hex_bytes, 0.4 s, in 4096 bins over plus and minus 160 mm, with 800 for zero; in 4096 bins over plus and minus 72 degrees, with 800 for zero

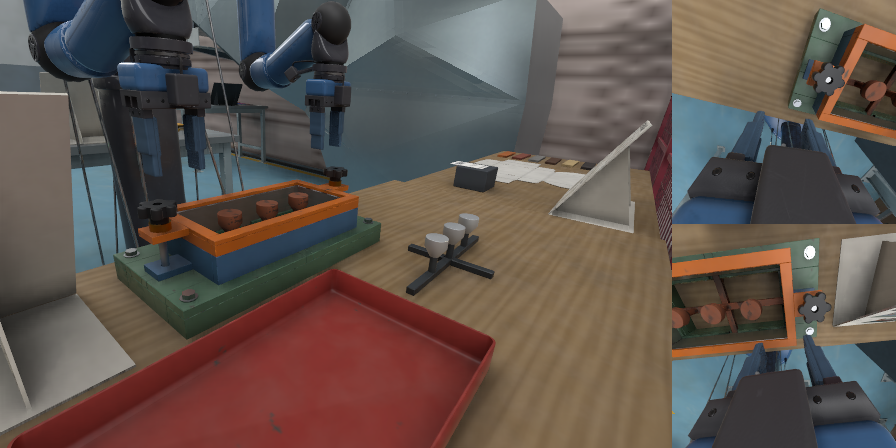R -217 105 479, 0 100 0, -58 0 -82, 54. L -15 104 765, 0 100 0, -58 0 -82, 54. Base. Camera 279, 2 36 93, 100 -5 0

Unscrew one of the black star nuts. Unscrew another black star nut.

8008008008008008006CF8008008008008008006CFA6F6C578E
